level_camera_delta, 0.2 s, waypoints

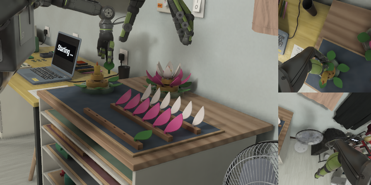R 33 106 712, 0 100 -1, 100 0 8, 96, tips 15 -12 123, 21 106 124, 4 106 125, -13 107 122, -28 104 102. L -123 369 1651, 6 73 -68, 7 -68 -73, 0, tips 15 -39 124, 24 -51 125, 7 -51 125, -11 -42 56, -22 -42 51. Base. Camera 493, 1 29 96, 100 -4 0

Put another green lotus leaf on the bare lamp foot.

R500500500500500500500 L462516527502491500500t502482493i498507497m499508496r500500500l500500500 B500500500
